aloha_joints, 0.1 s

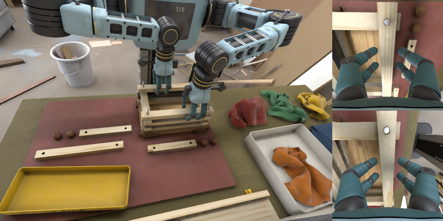R joints 102 30 -97 129 -83 83 96, 310 -47 123, 0 0 -100, -100 -2 0, 39, tips 18 -28 131, 19 27 131, -19 28 131, -19 -28 131. L joints 101 25 -101 98 -81 82 73, 449 45 121, 0 0 -100, 100 2 0, 39, tips 19 28 130, 19 -27 131, -19 -28 131, -19 28 131. Torso joints 661. Base. Camera 790 -162 551, -62 20 -76, 17 98 12
[1.769, 0.428, -1.762, 1.714, -1.408, 1.437, 1.282, 0.35, 0.019, 0.028, 0.130, 0.019, -0.027, 0.131, -0.019, -0.028, 0.131, -0.019, 0.028, 0.131, 1.776, 0.530, -1.699, 2.245, -1.450, 1.443, 1.674, 0.35, 0.018, -0.028, 0.131, 0.019, 0.027, 0.131, -0.019, 0.028, 0.131, -0.019, -0.028, 0.131, 0.661, 0.000, 0.000, 0.000]

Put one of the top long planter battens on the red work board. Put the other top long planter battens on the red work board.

[1.768, 0.428, -1.762, 1.714, -1.409, 1.436, 1.281, 0.35, 0.019, 0.029, 0.130, 0.019, -0.027, 0.131, -0.019, -0.028, 0.131, -0.019, 0.028, 0.131, 1.789, 0.528, -1.717, 2.245, -1.449, 1.426, 1.673, 0.35, 0.018, -0.028, 0.131, 0.019, 0.027, 0.131, -0.019, 0.029, 0.131, -0.019, -0.028, 0.131, 0.662, 0.000, 0.000, 0.000]
